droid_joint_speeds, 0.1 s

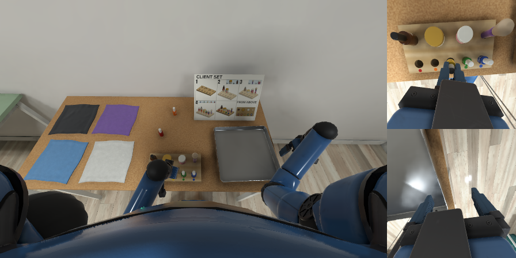R joints 43 15 100 0 -115 -43, 394 -512 117, 0 0 -100, 0 -100 0, 94. L joints -29 -25 137 -4 -97 13, 306 109 107, 27 -7 -96, -25 -97 0, 15. Torso joints 715. Base. Head 0 58. Camera 99 0 827, 53 0 -85, 0 -100 0

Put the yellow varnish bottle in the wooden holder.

[0.00, 0.00, 0.01, 0.00, 0.00, 0.00, 0.00, 0.00, -0.01, 0.00, 0.00, 0.00, 0.00, 1.00, 0.000, 0.000, 0.000, 0.00, 0.00, 0.00]
